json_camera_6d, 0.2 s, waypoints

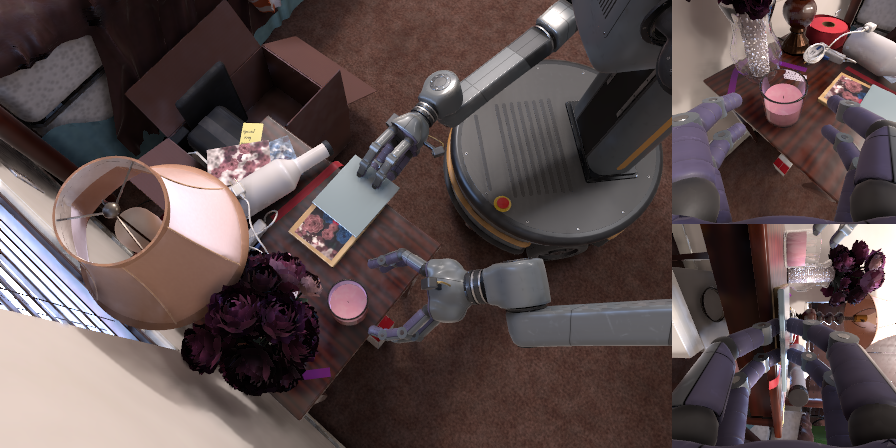R 78 -103 1146, -64 76 -12, -12 -26 -96, 0, tips 22 -9 175, 22 10 176, -22 10 175, -22 -9 175. L 88 143 982, -81 18 56, 1 -95 32, 107, tips 22 64 176, 22 -63 176, -22 -64 176, -22 64 176. Camera 1072, -7 -32 -95
{"right": {"position": [0.078, -0.103, 1.146], "rotation": [0.759, 0.598, -0.259, -0.123, -0.259, -0.958], "gripper": 0.000, "thumb": [0.022, -0.009, 0.175], "index": [0.022, 0.010, 0.176], "middle": [-0.022, 0.010, 0.175], "ring": [-0.022, -0.009, 0.175]}, "left": {"position": [0.088, 0.143, 0.982], "rotation": [-0.589, -0.260, -0.765, 0.006, -0.948, 0.318], "gripper": 0.107, "thumb": [0.022, 0.064, 0.176], "index": [0.022, -0.063, 0.176], "middle": [-0.022, -0.064, 0.176], "ring": [-0.022, 0.064, 0.176]}}

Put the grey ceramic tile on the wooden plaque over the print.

{"right": {"position": [0.078, -0.103, 1.146], "rotation": [0.759, 0.597, -0.261, -0.127, -0.257, -0.958], "gripper": 0.002, "thumb": [0.022, -0.010, 0.175], "index": [0.022, 0.013, 0.176], "middle": [-0.022, 0.012, 0.175], "ring": [-0.022, -0.010, 0.174]}, "left": {"position": [0.088, 0.142, 0.982], "rotation": [-0.590, -0.261, -0.764, 0.006, -0.948, 0.320], "gripper": 0.108, "thumb": [0.022, 0.064, 0.176], "index": [0.022, -0.063, 0.176], "middle": [-0.022, -0.064, 0.175], "ring": [-0.022, 0.064, 0.175]}}
